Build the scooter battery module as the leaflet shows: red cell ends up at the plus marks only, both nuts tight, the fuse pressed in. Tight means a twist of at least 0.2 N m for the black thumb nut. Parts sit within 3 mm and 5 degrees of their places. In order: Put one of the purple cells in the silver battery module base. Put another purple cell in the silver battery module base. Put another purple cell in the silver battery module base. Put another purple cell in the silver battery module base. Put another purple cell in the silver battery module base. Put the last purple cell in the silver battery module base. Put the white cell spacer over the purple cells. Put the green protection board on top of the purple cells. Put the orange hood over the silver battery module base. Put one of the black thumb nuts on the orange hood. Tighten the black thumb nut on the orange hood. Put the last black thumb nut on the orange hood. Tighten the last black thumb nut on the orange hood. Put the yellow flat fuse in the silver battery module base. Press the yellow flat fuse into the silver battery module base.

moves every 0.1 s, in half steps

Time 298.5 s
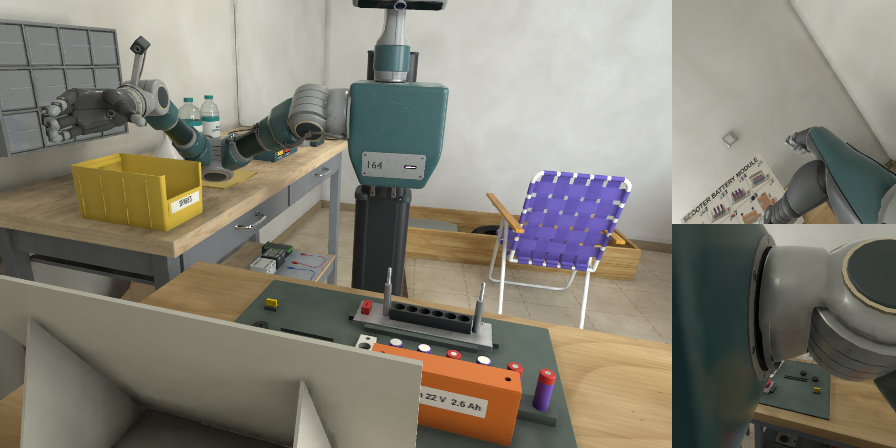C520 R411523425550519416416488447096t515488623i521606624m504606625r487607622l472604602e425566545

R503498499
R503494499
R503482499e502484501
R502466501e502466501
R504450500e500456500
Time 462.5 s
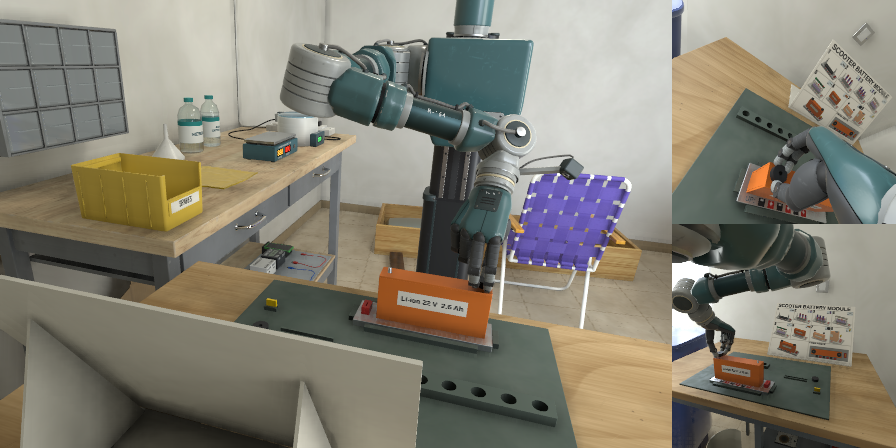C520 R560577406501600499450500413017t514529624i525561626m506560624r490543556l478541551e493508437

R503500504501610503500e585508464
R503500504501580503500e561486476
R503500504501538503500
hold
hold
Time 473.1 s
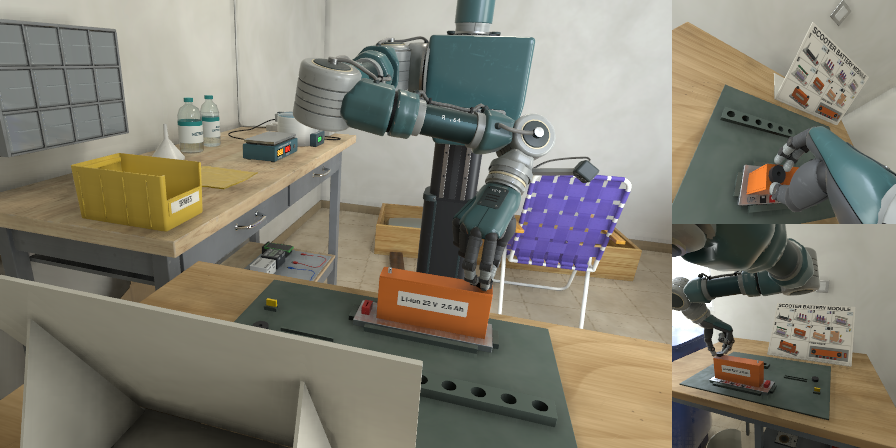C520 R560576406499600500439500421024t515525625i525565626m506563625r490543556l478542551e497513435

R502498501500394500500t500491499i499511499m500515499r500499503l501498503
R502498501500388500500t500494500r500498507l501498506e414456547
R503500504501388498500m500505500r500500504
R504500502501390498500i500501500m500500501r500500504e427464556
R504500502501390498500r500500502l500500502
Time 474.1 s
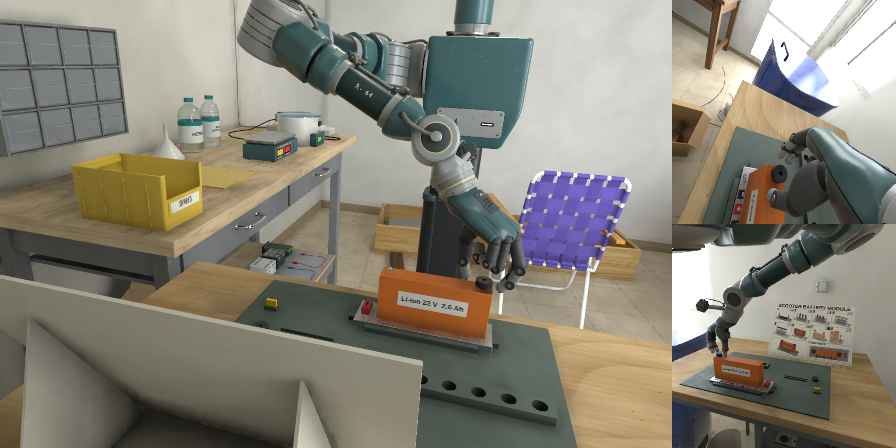C520 R561576406499600500579501439043t515518625i524576625m506576626r490541565l479539559e475489450

R503496499500454500500e509482496
R503500499500456500500r500500501
R504502502500456500500
R504500502500454500500
R504500502500452500500
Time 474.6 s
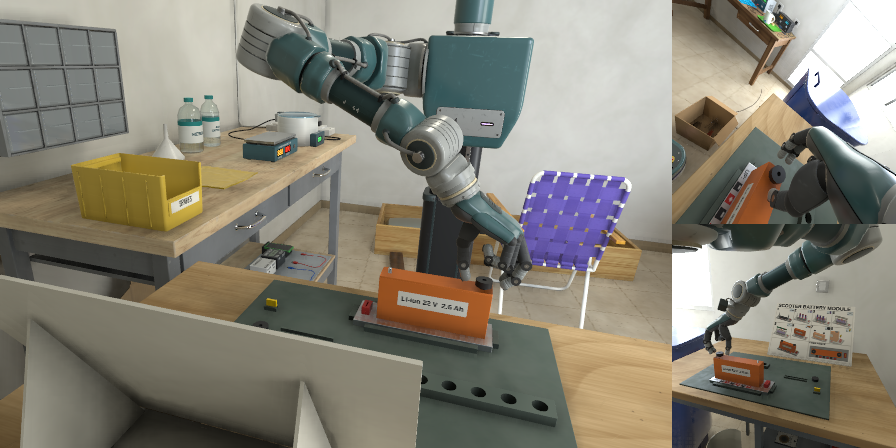C520 R561575406499600499598500479043t515518625i524576625m506576626r490540566l479539559e474494450

R504500502500436500500e502562492
R503500504500418500500
R505500503500402500500e546550461
R504500502500392500500
R504500502500388500500e582526444
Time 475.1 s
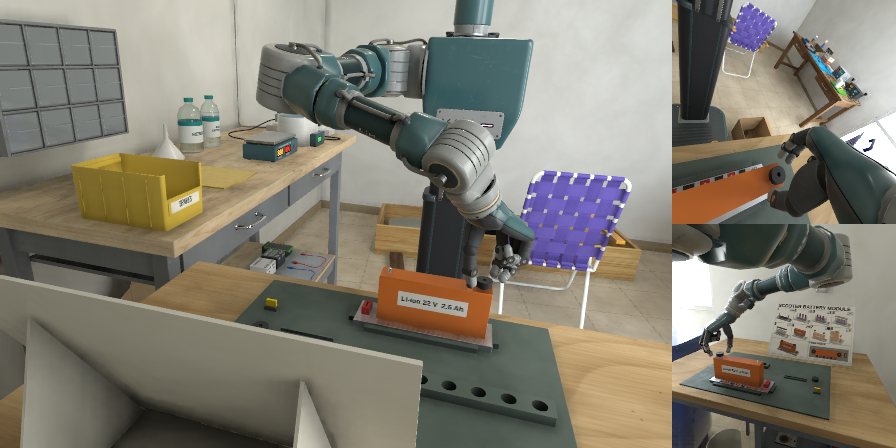C520 R561575406501600499583500556043t515518625i524576625m506576626r490540566l479539559e482508443

R503500504501388503500
R503500504499386502500e592500451
R501502503499386502500
R500500500498386504500e590486464
R500500500498386504500
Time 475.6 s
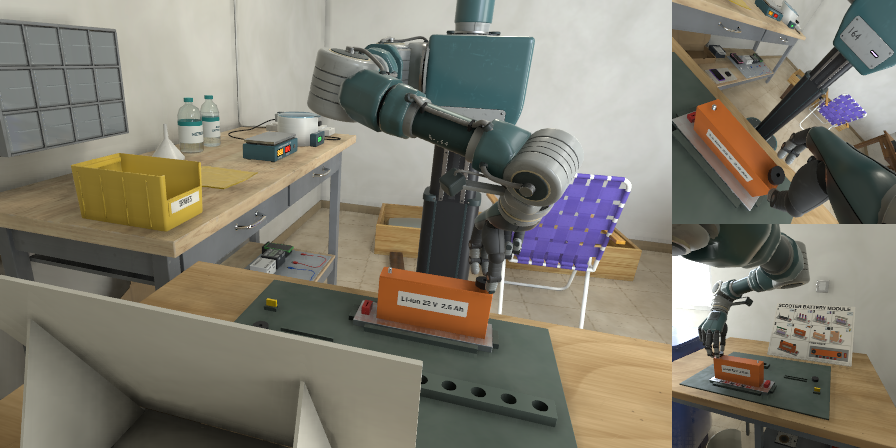C520 R561575407502600500496500600043t515518625i524576625m506576626r490540566l479539559e504509433

R500502500500412504500
R500508500500454504500
R498508499
hold
hold
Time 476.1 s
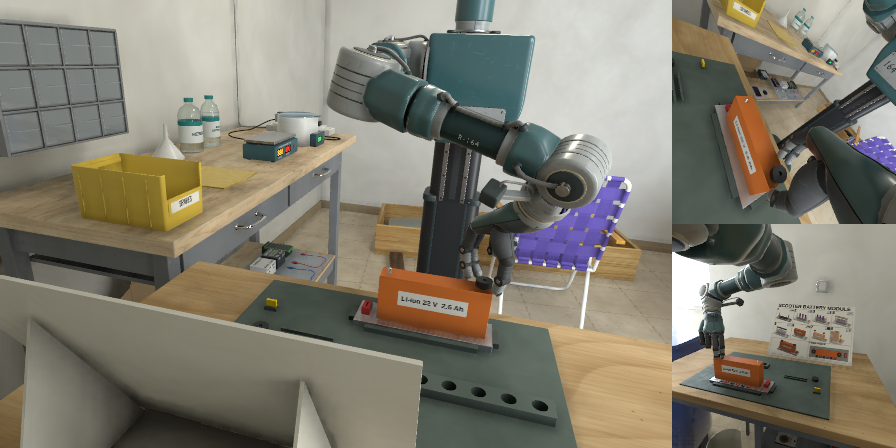C520 R561577407501600500466500594043t515518625i524576625m506576626r490540566l479539559e511508430

R502500501
hold
Rt500507500i500495500m500495500
hold
Ri500495500m500495500
Rt500506500i500495500m500495500
Rt500505500i500495500m500495500
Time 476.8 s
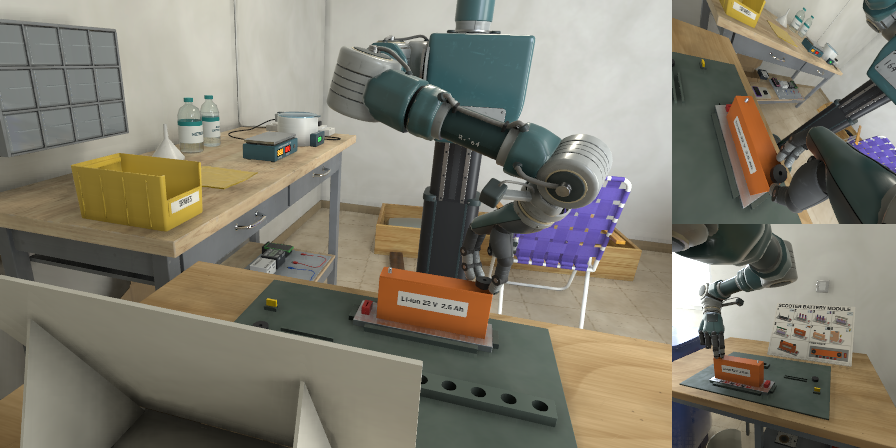C520 R561577407500600500467500594029t515525625i524569625m506569626r490540566l479539559e511508430

Rt500506500i500495500m500494500
Rt500501499i500495500m500494500
Ri500495500m500494500
Ri500495500m500494500
Rt500501500i499499500m500499500
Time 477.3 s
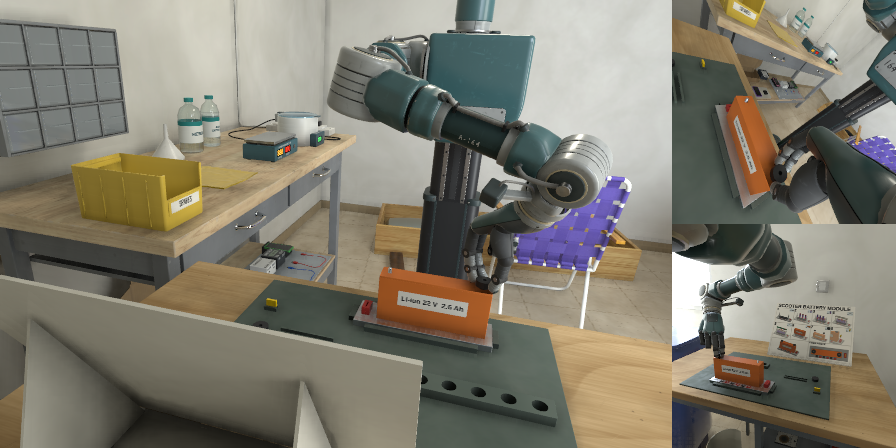C520 R561577407500600500467500594020t515526624i524562626m506561626r490540566l479539559e511508430

Rt501514497i499495498m500495497r500500499l500500499
Rt503525492i498490496m500491495r500500497l500500497
Rt504533487i498486494m499486492l501500497
Rt504531488m499486493r500500497
Ri497485495m499486493r500500497l501501498
Rt505530488m500486494l500500498
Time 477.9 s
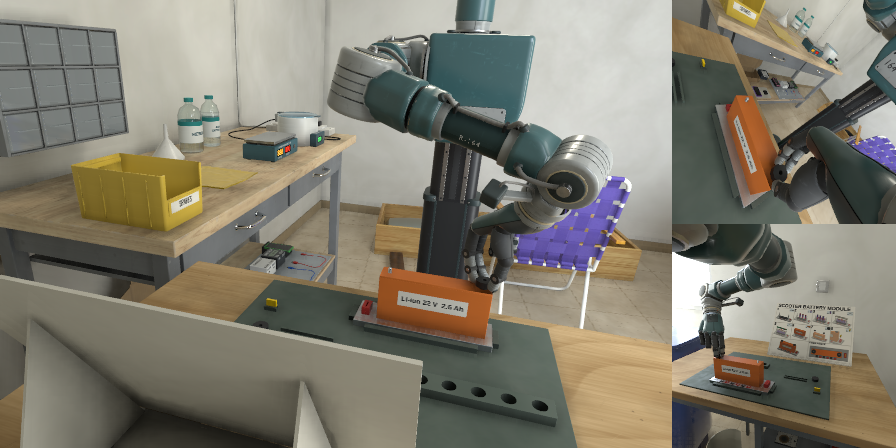C520 R561577406500600500466500594016t514530624i524561625m505560625r490540562l479540556e511508430

Rr500500497l500500498
Rr500500497l500500498
hold
Ri498485494r500501497l500501498
hold
R500498504
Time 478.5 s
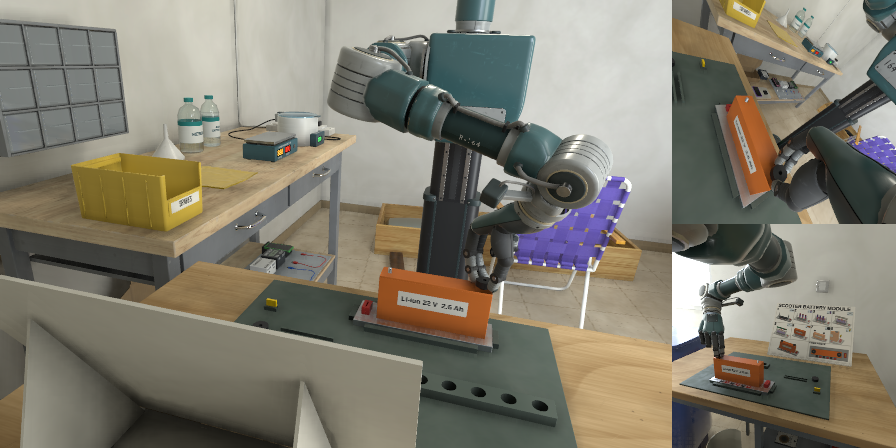C520 R561577407500600500466500594016t514529624i524561625m506559625r491541557l479541552e511508430

Rr499501499l500501499
hold
R499498502
Rr500501499
R499498502500504500500
R499498502499524502500
R498498504499548502500
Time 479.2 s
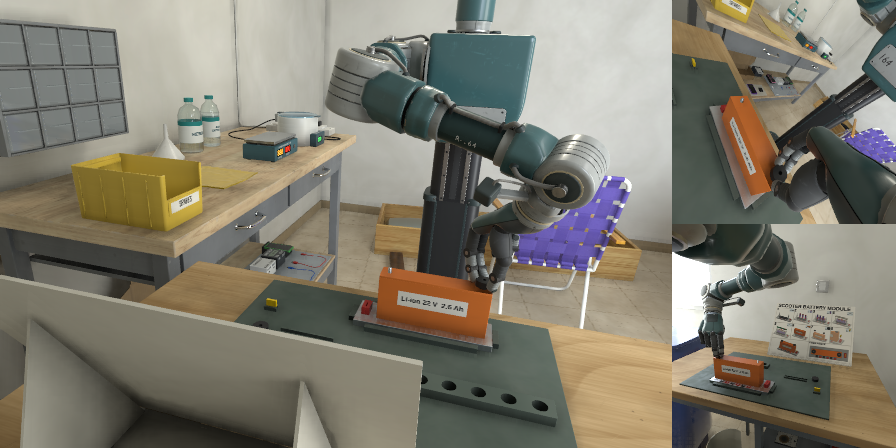C520 R561577407500600500473500596016t514530624i524561625m506559625r490542556l478542551e510508431

R498498504500576500500e453510516
R498498504498598499500
R499498502498610499500e420510532
R499498502500612500500
R499498502501612498500e412500546
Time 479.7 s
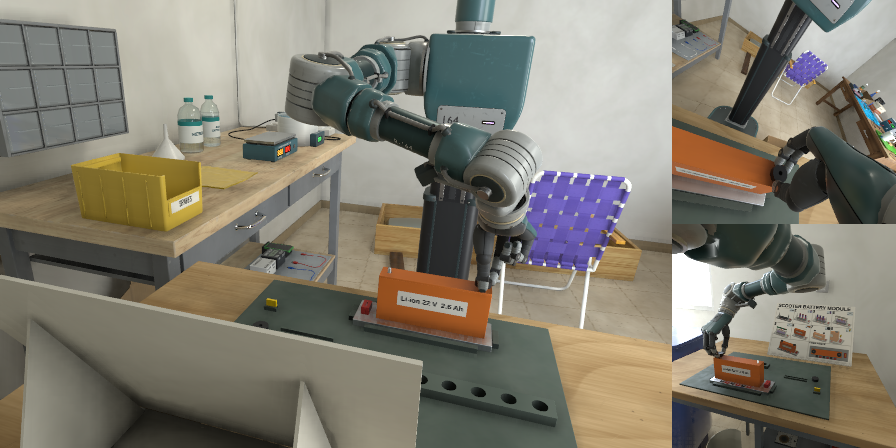C520 R561577406499600500561501579016t513530624i524561625m506560625r490542556l478542551e494511437

R498500504499612497500
R498500504498612499500e416482555
R498500504500610500500t507531488
R501498503500598500500
R501498503498586499500e470438527
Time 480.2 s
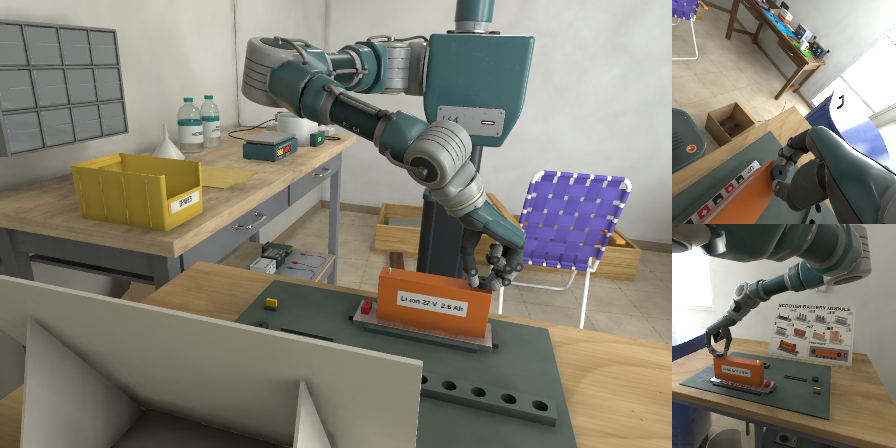C520 R560577406499600500600501498016t514530624i524562625m506560625r490542556l478542551e475506449

R501500503498576499500
R501500503498566499500e508416502
R503500504500556500500e513432498
R502500505500550500500e507468499
R503500506500548500500
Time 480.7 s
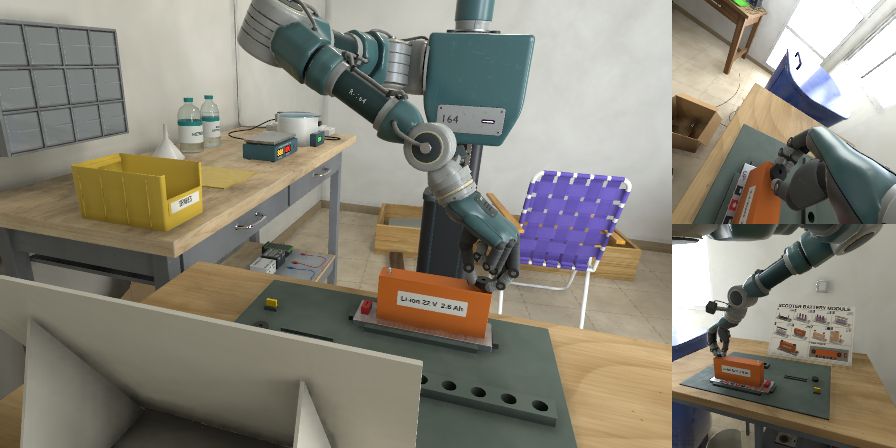C520 R560577406499600500587501451015t515531624i524562625m506560625r490542556l478542551e475489450

R503500506500556500500
R504500505500568500500
R504500505500578500500
R505500503498590499500e514564482
R505500503497602501500t505529488i497483494
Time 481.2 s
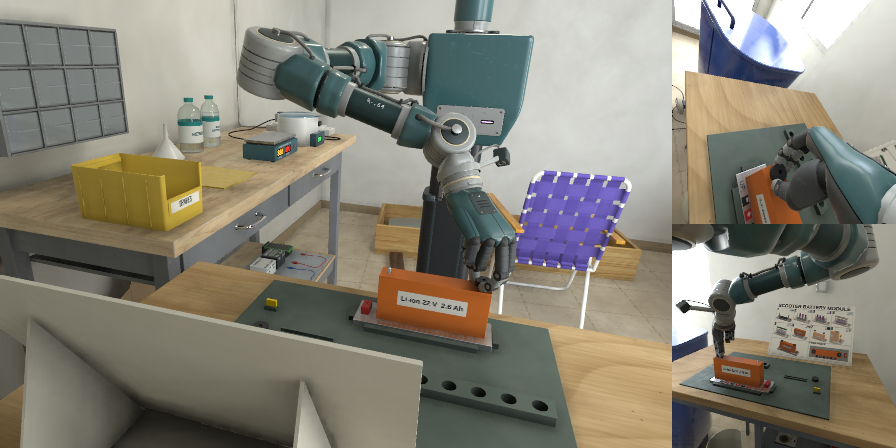C520 R560577406500600500533500406015t514531624i524562625m506560625r490542556l478542551e474502450

R505500503499610502500e563548450
R504500500499612502500
R504500500499612502500e585542448
R504500502499610502500t510529488
R504500502499576502500e561530471
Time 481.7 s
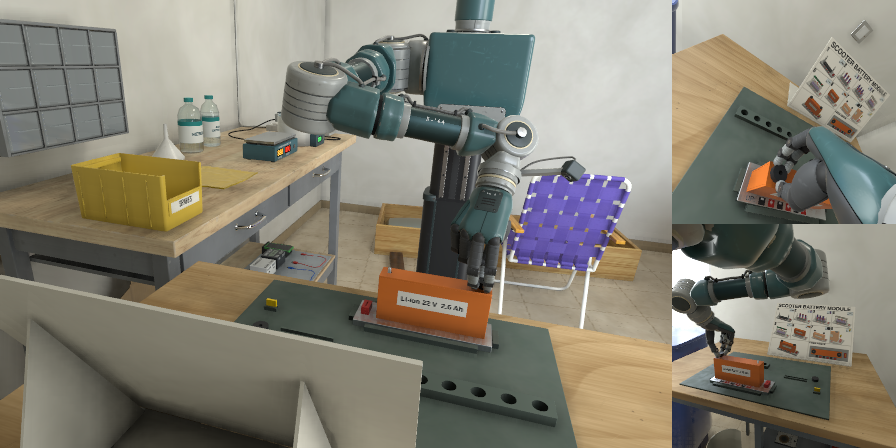C520 R560577406500600500442500419013t508532623i525560625m506560625r490542556l478542551e492514438

R503498504499534502500t515529488
hold
Rt517528488m499485492
R502498501500504500500
R502500501500520500500t518528488i495484493e514504494
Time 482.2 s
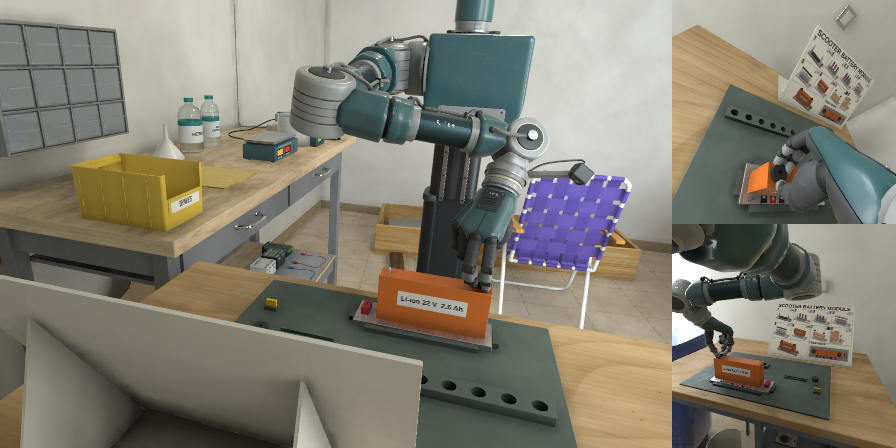C520 R560577406500600500435499424013t508532623i526560625m505559625r490542556l478542551e496516436

R502498501500542500500e533496486
R502498501500554500500t518529488m501487494e540480480
R502498501500552500500e540468480
R502498501500536500500
Rt519529487e514490494
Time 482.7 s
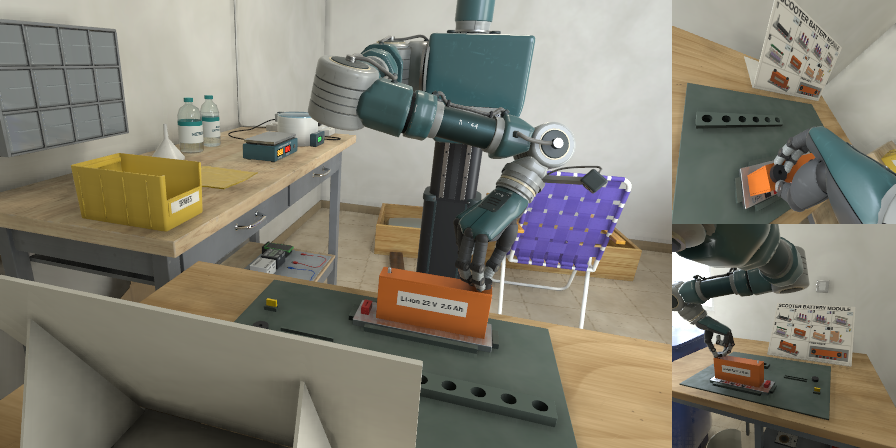C520 R560577407500600500412500452014t509532623i525561625m507559625r490542556l478542551e504512433

hold
Rt520530487i496482493
Rt518526490i496484494m499488494
Rt508511497i498493498m499495498
Rt500499500i499501500m500501500e501486498
Rt500499500i499502500
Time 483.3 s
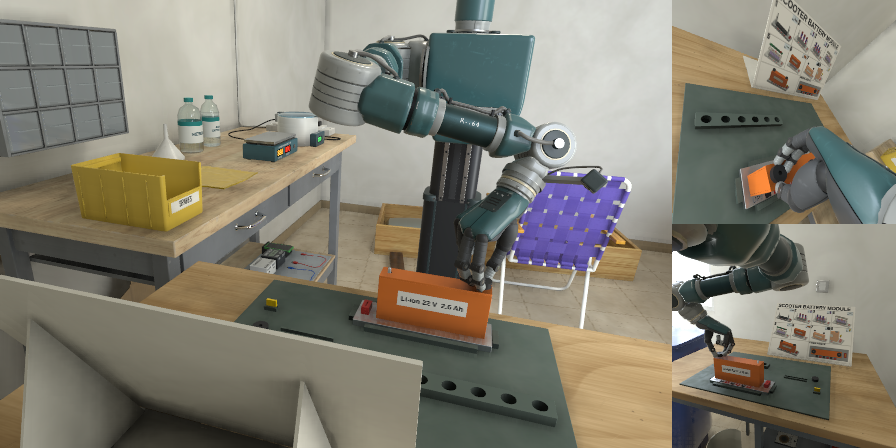C520 R560577406500600500412500452016t508530623i525561625m506560625r490542556l478542551e504510432

Rt501499500i500503500m501501500
Rt502499500i500502500m500502500
Rt502496500i500504500m500505500r500500501
Rt505491500i499509500m500512500r500498503l501498503
Rt507488500i499510500m500513500r500498506l500498505
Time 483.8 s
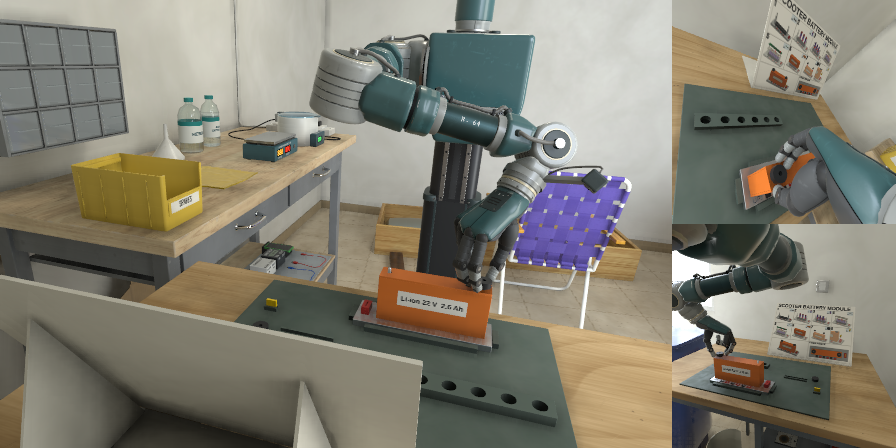C520 R560577406500600500412500453032t511523624i525570625m507569625r490541558l479540553e504509432

Rt505493501r500499504l500499504
Rm499503500r500500503l500500502
Rr500500502l500500502
Rt500501500r500500502
Rr500500502e505492498
R502498501r500500502l501500502
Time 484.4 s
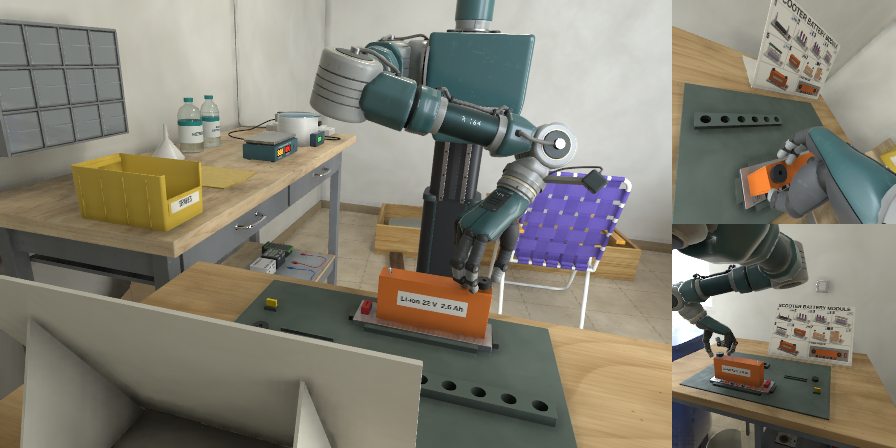C520 R560577406500600500412500453042t515518624i524575625m506575625r490541564l478540557e505509432

R502484501r500500502e501476498
R499468502r500500502e499462497
R487458502500492500500l500500501e491442504
R472462501500484500500e470442514
R452480501502474501500
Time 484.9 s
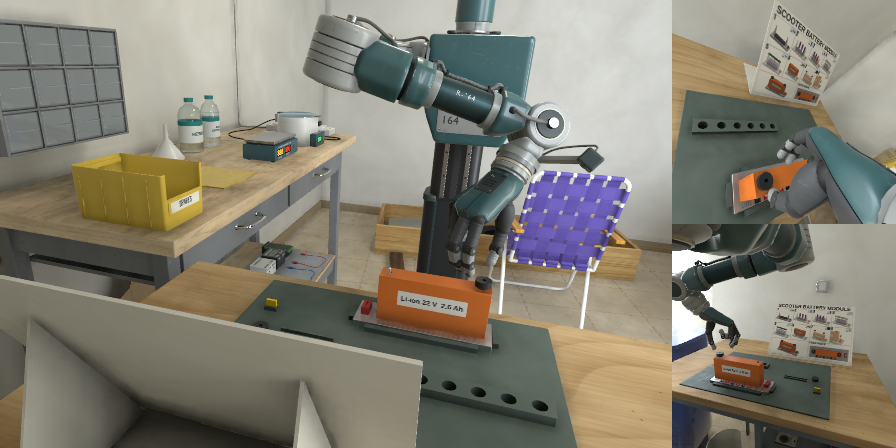C520 R557570406500600500415500448042t515518624i524575625m506575625r490541566l479539559e502498433

R437500503502466501500
R430514504500462500500
R430516504500462500500
R433514503500462500500
R434514501500462500500
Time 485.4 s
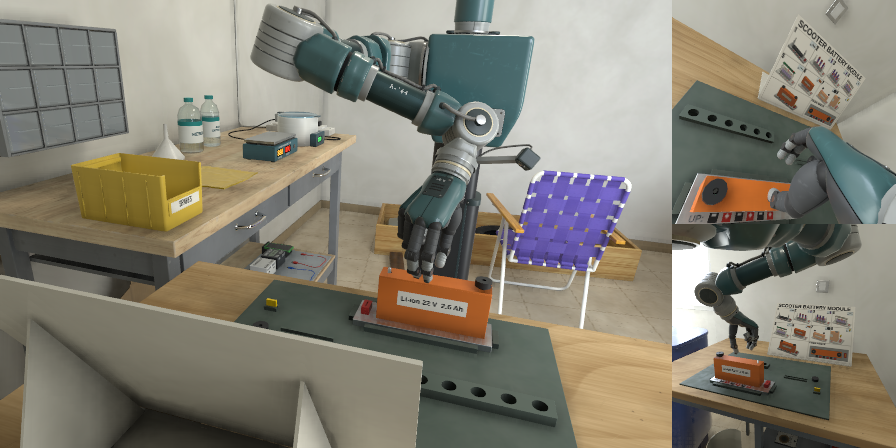C520 R539572406500600500436500423042t515518624i524575625m506575625r490541566l478539559e481494444

R434514501500462500500
R433514503500462500500
R431514502500462500500
R431514502500462500500
R431514502498462499500e443498585
